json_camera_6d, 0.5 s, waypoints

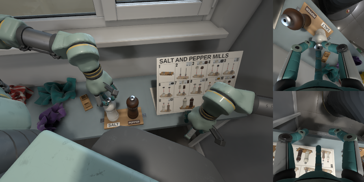R 240 165 534, 0 61 79, -97 -17 14, 63, tips 0 -40 147, 34 20 147, -34 20 146. L -122 36 524, 12 62 78, -20 78 -59, 20, tips 0 18 146, 15 -9 147, -15 -9 147. Base. Head 21 52. Camera 612, 0 -61 -79
{"right": {"position": [0.240, 0.165, 0.534], "rotation": [-0.222, 0.773, -0.594, -0.975, -0.175, 0.137], "gripper": 0.063, "thumb": [0.000, -0.040, 0.147], "index": [0.034, 0.020, 0.147], "middle": [-0.034, 0.020, 0.146]}, "left": {"position": [-0.122, 0.036, 0.524], "rotation": [0.973, 0.088, -0.214, -0.201, 0.782, -0.590], "gripper": 0.020, "thumb": [0.000, 0.018, 0.146], "index": [0.015, -0.009, 0.147], "middle": [-0.015, -0.009, 0.147]}, "base": [0.000, 0.000, 0.000], "head": [0.375, 0.910]}

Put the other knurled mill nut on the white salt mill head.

{"right": {"position": [0.240, 0.165, 0.535], "rotation": [-0.222, 0.773, -0.594, -0.975, -0.175, 0.137], "gripper": 0.063, "thumb": [0.000, -0.040, 0.147], "index": [0.034, 0.020, 0.147], "middle": [-0.034, 0.020, 0.146]}, "left": {"position": [-0.121, 0.037, 0.524], "rotation": [0.979, 0.155, -0.131, -0.203, 0.777, -0.596], "gripper": 0.039, "thumb": [0.000, 0.029, 0.147], "index": [0.025, -0.014, 0.147], "middle": [-0.024, -0.014, 0.146]}, "base": [0.000, 0.000, 0.000], "head": [0.375, 0.910]}
